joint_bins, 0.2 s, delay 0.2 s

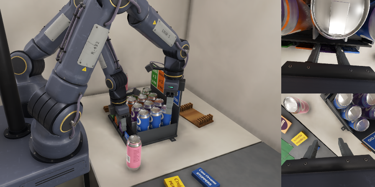R joints -21 27 -23 100 -12 55 -126, 463 -221 1040, 0 0 -100, 73 69 0, 55. L joints -37 56 -3 112 -45 24 68, 369 -25 874, 10 -1 -99, -15 -99 0, 43. Torso joints 591. Base. Camera -62 -770 1467, 52 73 -45, 83 -56 4

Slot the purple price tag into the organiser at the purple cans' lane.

128 128 128 128 128 128 128 128 129 127 129 128 128 129 127 76 128 128 128 128
